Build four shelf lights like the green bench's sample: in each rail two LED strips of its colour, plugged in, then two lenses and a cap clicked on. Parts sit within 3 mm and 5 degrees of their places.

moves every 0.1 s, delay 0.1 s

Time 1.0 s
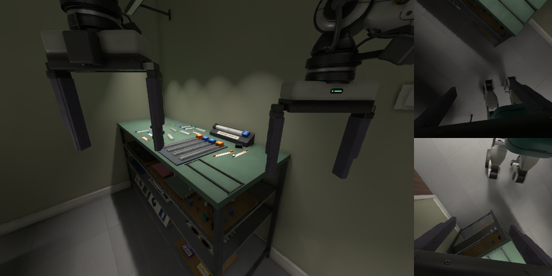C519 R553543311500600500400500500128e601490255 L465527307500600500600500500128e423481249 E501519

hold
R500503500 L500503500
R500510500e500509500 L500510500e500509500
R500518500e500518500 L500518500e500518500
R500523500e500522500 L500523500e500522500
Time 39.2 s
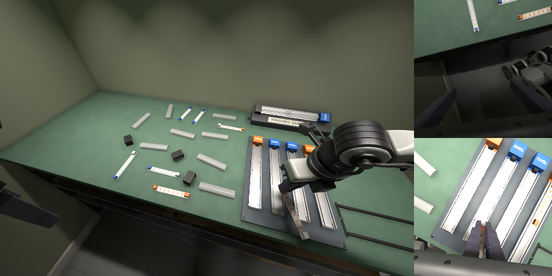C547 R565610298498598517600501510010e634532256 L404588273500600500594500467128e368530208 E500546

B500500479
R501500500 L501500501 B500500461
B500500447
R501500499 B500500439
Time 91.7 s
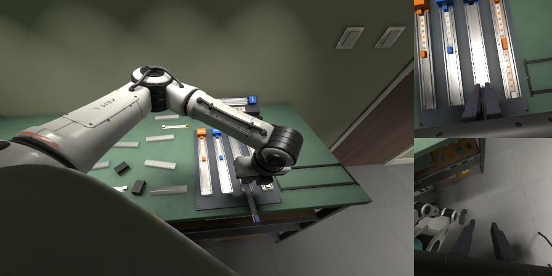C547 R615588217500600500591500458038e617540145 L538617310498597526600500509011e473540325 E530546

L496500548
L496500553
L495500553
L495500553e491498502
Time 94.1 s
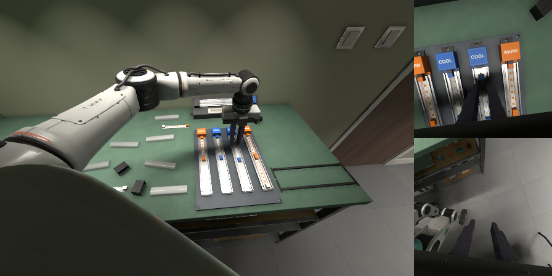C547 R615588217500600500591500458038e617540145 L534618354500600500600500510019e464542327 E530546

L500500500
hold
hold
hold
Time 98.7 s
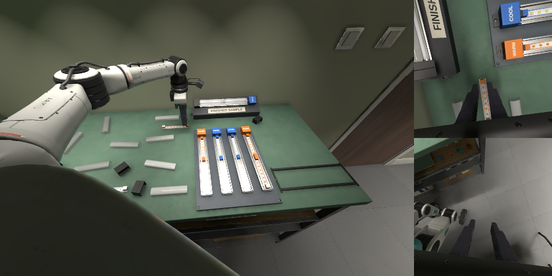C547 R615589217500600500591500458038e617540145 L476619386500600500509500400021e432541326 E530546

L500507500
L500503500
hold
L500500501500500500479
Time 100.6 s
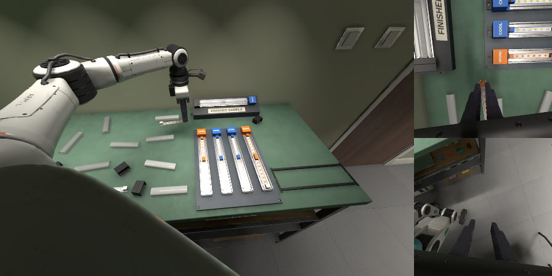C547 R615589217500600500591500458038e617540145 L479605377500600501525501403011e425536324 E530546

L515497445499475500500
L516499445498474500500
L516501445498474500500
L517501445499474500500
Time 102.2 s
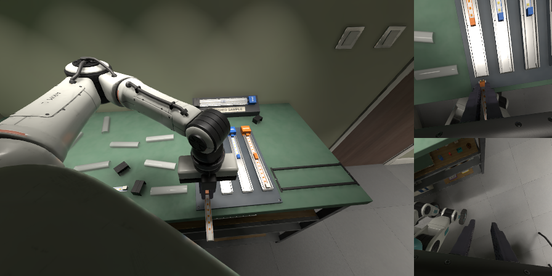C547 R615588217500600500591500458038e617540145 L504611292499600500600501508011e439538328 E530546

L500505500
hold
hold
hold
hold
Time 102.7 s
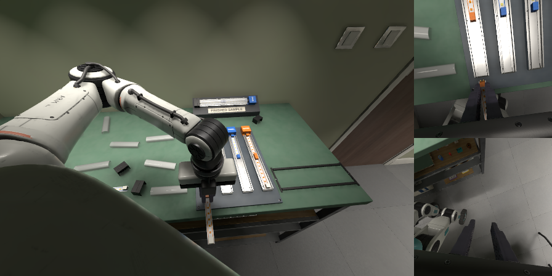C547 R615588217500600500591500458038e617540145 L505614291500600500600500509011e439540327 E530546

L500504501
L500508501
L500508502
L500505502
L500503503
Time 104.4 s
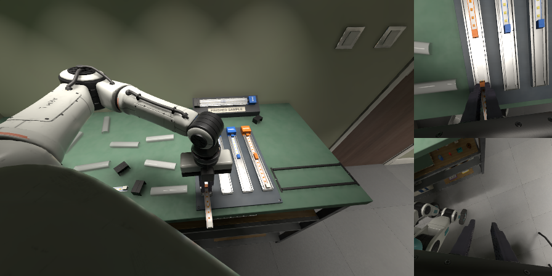C547 R615588217500600500591500458038e617540145 L504618301500600500599500510011e433541326 E530546

L498500518
L498500529
L497500536
L497500537e491494498
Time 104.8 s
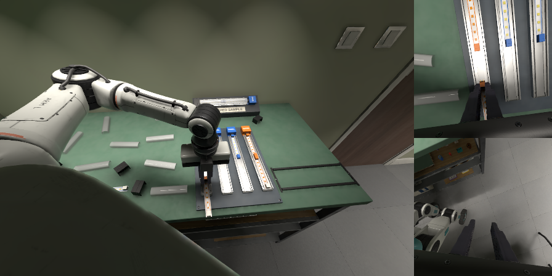C547 R615588217500600500591500458038e617540145 L503618310500600500599500510011e430541326 E530546

L497500533
L498500524
L498500515500500500510
L499500507500500500508
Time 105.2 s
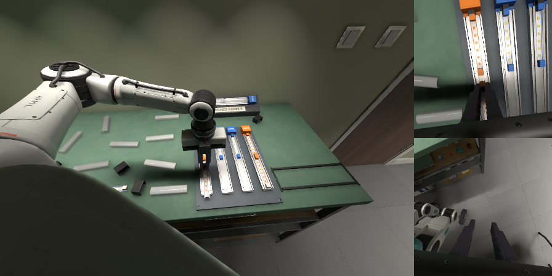C547 R615588217500600500591500458038e617540145 L502617323500600500599500510011e427539325 E530546

hold
hold
hold
hold
L500500498
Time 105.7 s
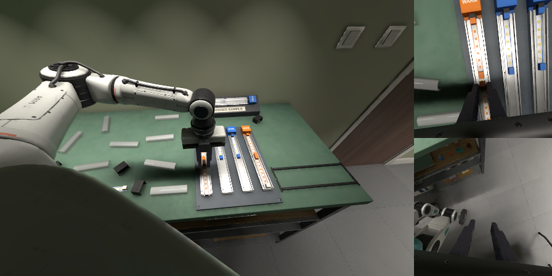C547 R615588217500600500591500458038e617540145 L501617324500600500599500510019e427539325 E530546

L501500492
L501500486
L501500489
hold
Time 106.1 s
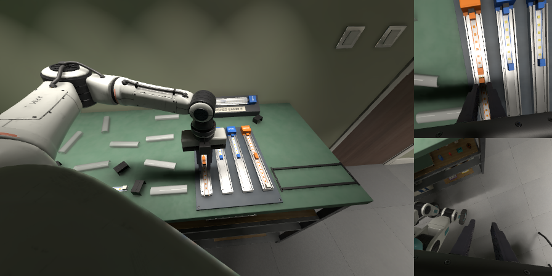C547 R615588217500600500591500458038e617540145 L502617320500600500599500510019e427539325 E530546

hold
L500500500500500500481
hold
hold
hold
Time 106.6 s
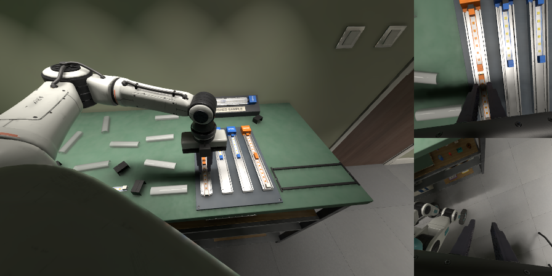C547 R615588217500600500591500458038e617540145 L502617320500600500599500510019e427539325 E530546

hold
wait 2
L500500503
L499500505
L499500508
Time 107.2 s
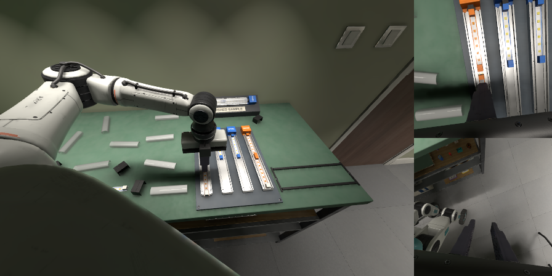C547 R615588217500600500591500458038e617540145 L502617320500600500599500510000e427539325 E530546

L499500510
L499500511501500500500
L499500511502500500500
L499500514503500501500
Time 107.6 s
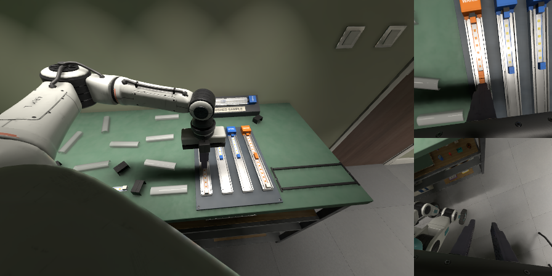C547 R615588217500600500591500458038e617540145 L501617324500600500600500510000e427539325 E530546

L499500520505500501500
L498500523
L498500526506499500500
L498500526507498500500
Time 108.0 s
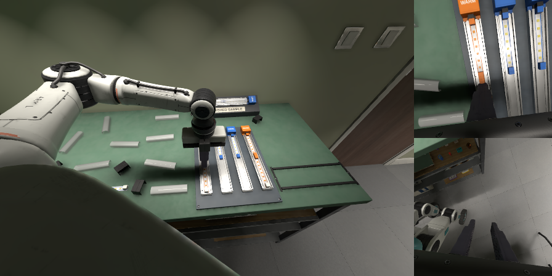C546 R615588218500600500591500458038e617540146 L501617325499600500600501508000e427539326 E530546

hold
hold
L499500513504498500500
L500499501502498499500
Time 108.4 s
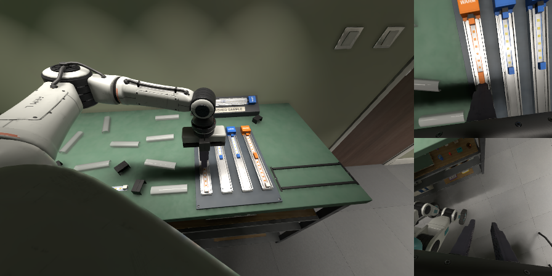C546 R615588218500600500591500458038e617540146 L501617325499600499600501508000e427540326 E530546

L499492499502498499500
L495485498502497500521
L479480495502490501500e479487494
L461482491501482501500
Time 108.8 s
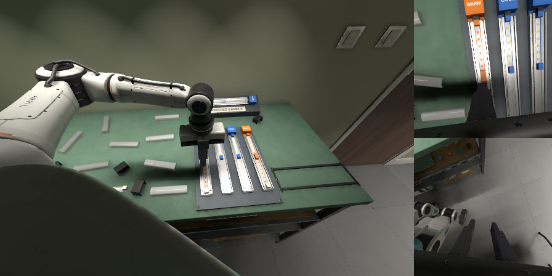C547 R615588217500600500591500458038e617540145 L499613323500600499599500513000e425538324 E530546

L449488488500477500500
L444494486500474500500
L443498486500473500500
L443500486500473501500
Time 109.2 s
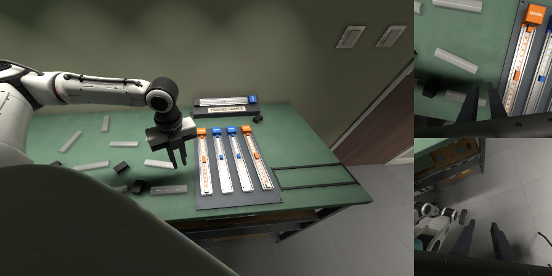C547 R615587217500600500591500458038e617540145 L477608318501600500588499548021e405535314 E530546

L442501486499473501500
L442500486499473501500
L442500486500473501500
L442500487500473501500
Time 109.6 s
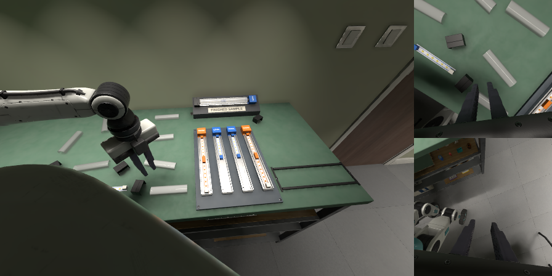C547 R615587217500600500591500458038e617540145 L452608311500600500561500579021e383536290 E530546

L443501487500474500500
L443503486500474501500
L442505486499473501500e494497432
L444507487499474501500e500500439
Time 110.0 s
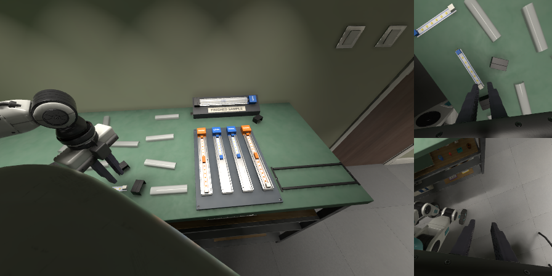C547 R615587217500600500591500458038e617540145 L427609305500600500525500597021e373534257 E530546

L452508489500478501500
L463508491500483501500
L476506494500488501500
L486504497500493501500
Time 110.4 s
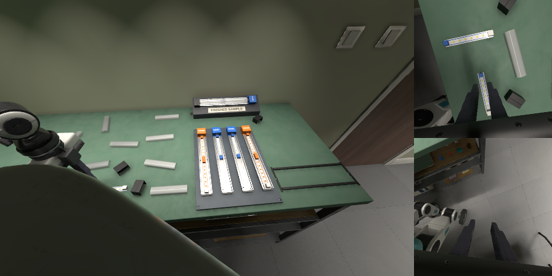C547 R615588217500600500591500458038e617540145 L408612300500600500494500600021e374534235 E530546

L493502499
hold
L500500500500500500500
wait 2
L501506501
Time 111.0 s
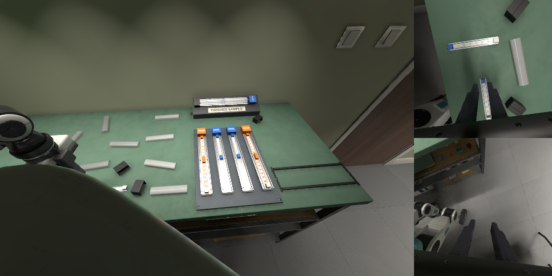C547 R615588217500600500591500458038e617540145 L405613300500600500490500600021e375533232 E530546

L502512501
L501516500e499505504
L501515500
L501511500
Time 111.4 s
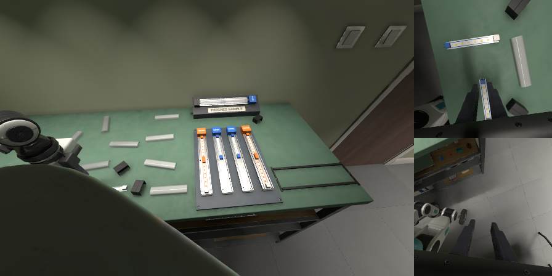C547 R615588217500600500591500458038e617540145 L405617300500600500490500600021e374534234 E530546

L500506500
L500503500
hold
hold
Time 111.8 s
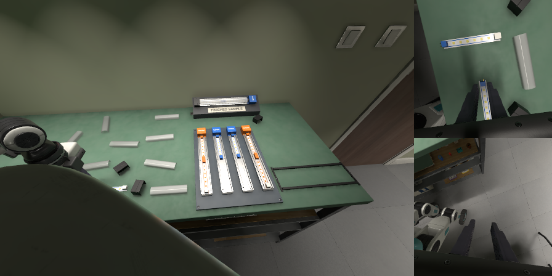C547 R615587217500600500591500458038e617540145 L406621300500600500490500600021e374534235 E530546

L500500500500500500479
hold
hold
hold
hold
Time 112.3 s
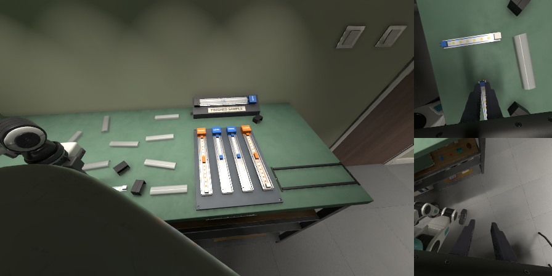C547 R615587217500600500591500458038e617540145 L406621300500600500490500600011e374534235 E530546

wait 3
L500492500
L501482501
L506471502500502500500e500499498
Re499496498 L513465506500506500500e499500507
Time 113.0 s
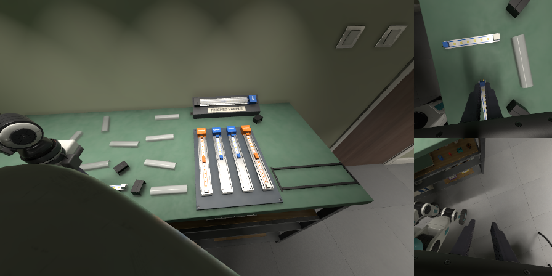C547 R615587217500600500591500458038e617540145 L406617300500600500490500600011e374534234 E530546

L527467513500511500500e495500528
Re500498498 L541475519499517500500e494501549
Re500503500 L551485524499521500500e496501566
L556494525500522499500e504503574
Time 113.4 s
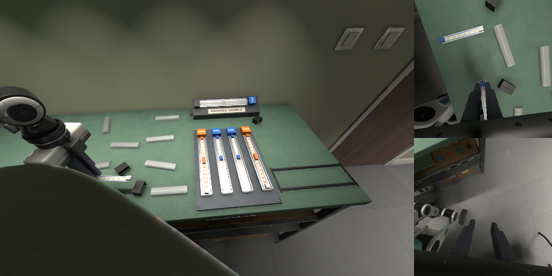C547 R615589217500600500591500458038e617539144 L417604306499600500506500600011e373535245 E530546

L557498526500523499500
L558500525500523499500
L560500521500524499500
L561500515501524499500
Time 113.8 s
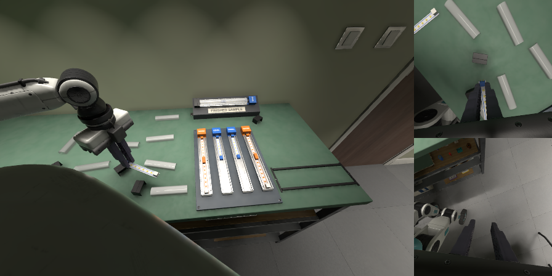C547 R615588217500600500591500458038e617540145 L442603317499600499540501592011e378535279 E530546

L561501505501524499500
L561500495500524499500
L560500485500523499500
L559500477500522499500e553499542
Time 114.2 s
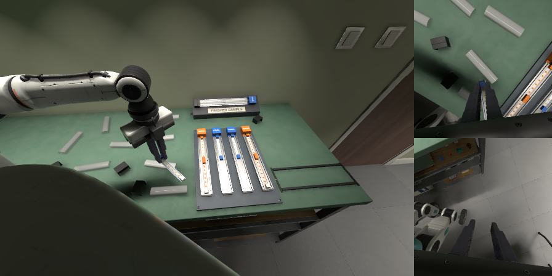C547 R615588217500600500591500458038e617540145 L468603320500600500570501571011e395536306 E530546

L557500472500521499500e557497537
L556499470500521499500
L555500469500521499500
L555502469500520499500
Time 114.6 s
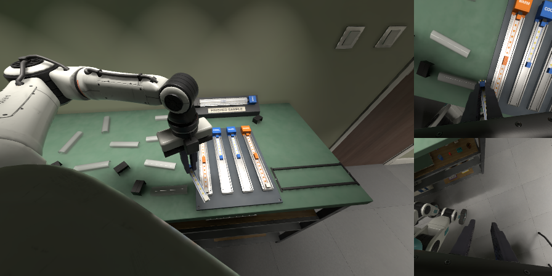C547 R615588217500600500591500458038e617540145 L494602309499600500590500544011e420535323 E530546

L554507469500520499500
L549513472499518500500e561507505
L534520480499513499500e541508500
L519523490500507499500
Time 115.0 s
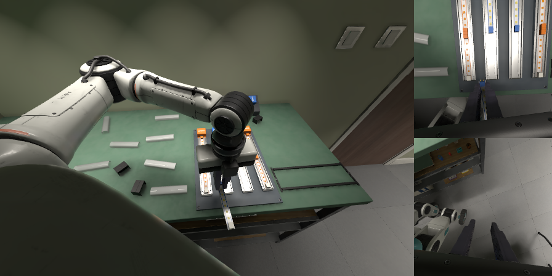C547 R615588217500600500591500458038e617540145 L517605296499600500599501516011e450538328 E530546

L507519497
L502512499
L500505500500500499500
hold
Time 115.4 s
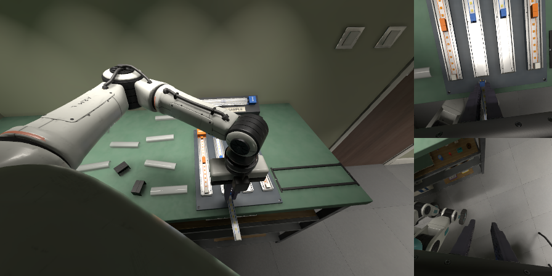C547 R615588217500600500591500458038e617540145 L522613293500600500599500510011e456542328 E530546

hold
hold
L500504500
L500508501
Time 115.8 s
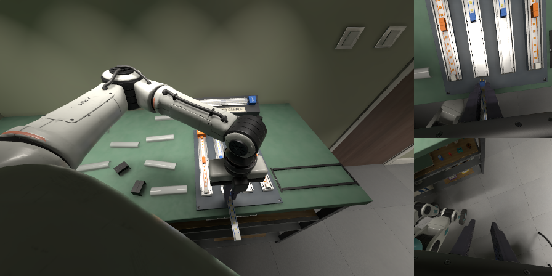C547 R615588217500600500591500458038e617540145 L522614293500600500600500510011e455542328 E530546

L500508502
L500505503
L500503503
L499502504
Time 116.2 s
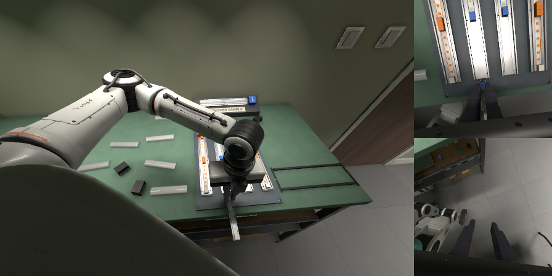C547 R615588217500600500591500458038e617540145 L522617294500600500600500510011e455543328 E530546

L499502506
L499502508
L499502510
L499501512
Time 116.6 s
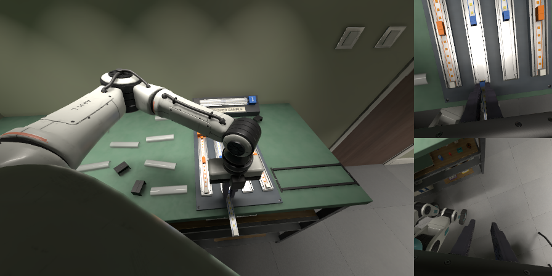C547 R615588217500600500591500458038e617540145 L522618297500600500600500510011e454544328 E530546

L499501515
L499500515
L499500509
hold
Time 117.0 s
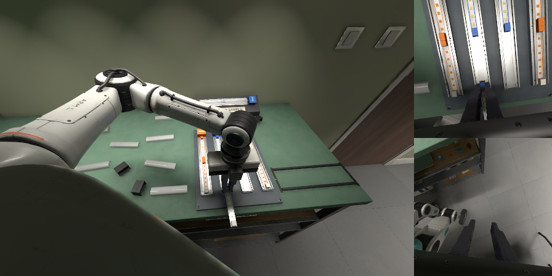C547 R615588217500600500591500458038e617540145 L521618302500600500599500510011e451543328 E530546

hold
hold
L499500508
L498500518
L497500529
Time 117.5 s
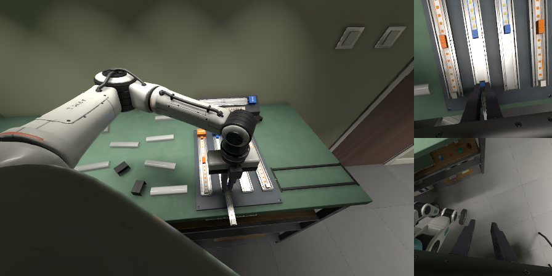C547 R615588217500600500591500458038e617540145 L521618304500600500600500510011e450543328 E530546

L497500536
L497500537
L497500533
L498500523
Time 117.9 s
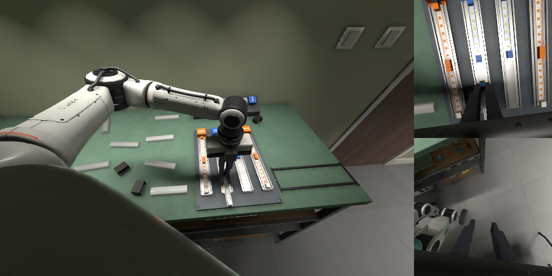C547 R615588217500600500591500458038e617540145 L520618318500600500600500510011e445543328 E530546

L499500515500500500510e499497500
L499500507500500500508e500497500
Le500499500
hold
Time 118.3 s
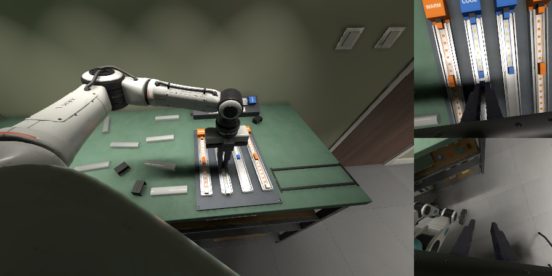C547 R615589217500600500591500458038e617540145 L519618325500600499600500510011e444543328 E530546

L500500500
hold
L500500499
L501500492
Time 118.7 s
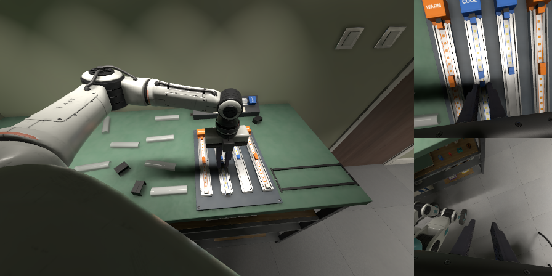C547 R615589217500600500591500458038e617540145 L519618325500600500600500510019e444542328 E530546

L501500486
L501500489
hold
hold
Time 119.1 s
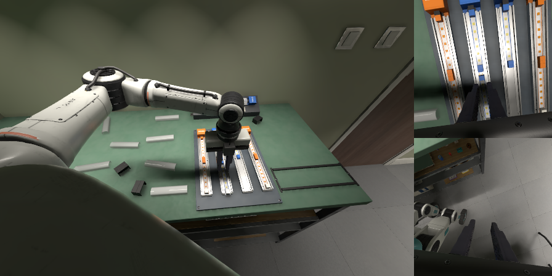C547 R615589217500600500591500458038e617540145 L519618321500600500600500510019e444543328 E530546

L500500500500500500481
hold
hold
hold
hold
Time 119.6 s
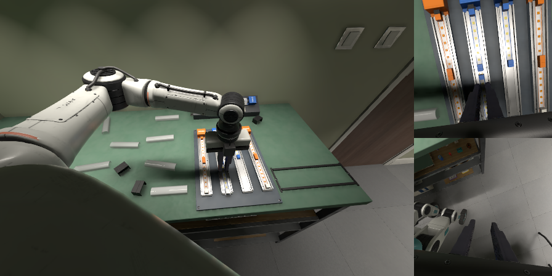C547 R615589217500600500591500458038e617540145 L519618321500600500600500510002e444543328 E530546

hold
L500500501
L500500503
L499500505
L499500507
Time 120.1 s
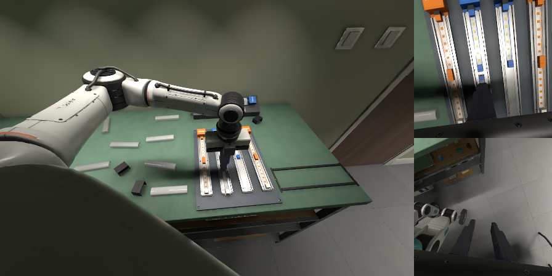C547 R615589217500600500591500458038e617540145 L519618322500600500600500510000e444543328 E530546

L499500509
L499500511501500501500
L499500512502500501500
L499500514503500500500
